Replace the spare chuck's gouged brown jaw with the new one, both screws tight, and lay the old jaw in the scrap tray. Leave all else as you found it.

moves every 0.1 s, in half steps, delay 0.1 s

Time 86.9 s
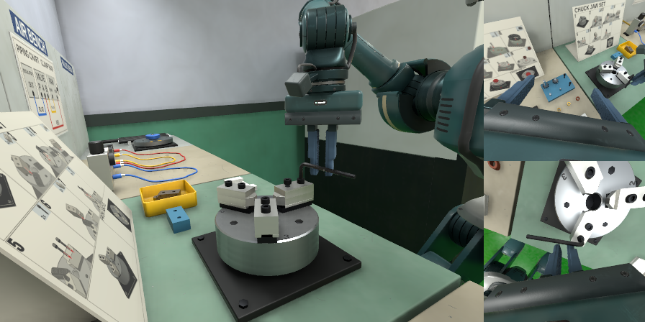C514 R532532350500600501410500543013e550455420 L553487269420560508520514597110e635510231

hold
R475500475500506500488
R448500452500512500500
R425502457500514500500
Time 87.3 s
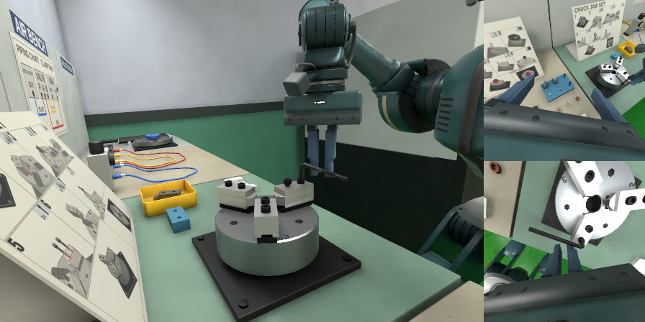C514 R526531345500600500412500547000e548457415 L553487270420560508520514597110e635510231

R417502483500514500500
R417500515500514500500
R425500538500516502500
R442500556500516502500e495502534
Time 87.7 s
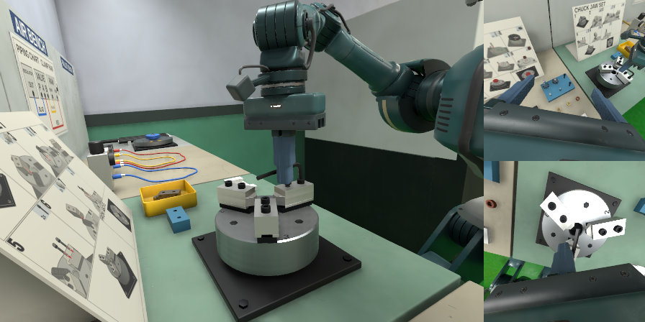C514 R509532347501600500418500557000e544463412 L553487269420560508520514597110e635510231

R464500571500514500500e500492550
R491498576
R514500574e507492578
R530500565e507498580
